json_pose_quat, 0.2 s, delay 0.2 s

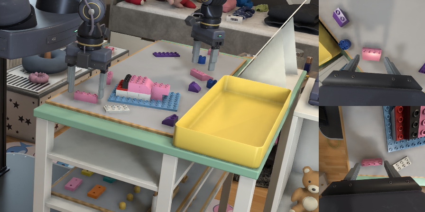R 392 -273 39, 0 0 -100, 99 13 0, 74. L 589 150 57, 0 0 -100, -83 56 0, 74. Base. Camera 1007 -1461 545, -30 88 -37, 92 36 12
{"right": {"position": [0.392, -0.273, 0.039], "rotation": [0.001, -0.660, -0.751, 0.002], "gripper": 0.074}, "left": {"position": [0.589, 0.150, 0.057], "rotation": [0.000, -0.468, 0.884, 0.002], "gripper": 0.074}, "base": [0.000, 0.000, 0.000]}

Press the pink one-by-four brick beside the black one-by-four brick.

{"right": {"position": [0.392, -0.272, 0.026], "rotation": [-0.002, -0.657, -0.753, 0.001], "gripper": 0.034}}
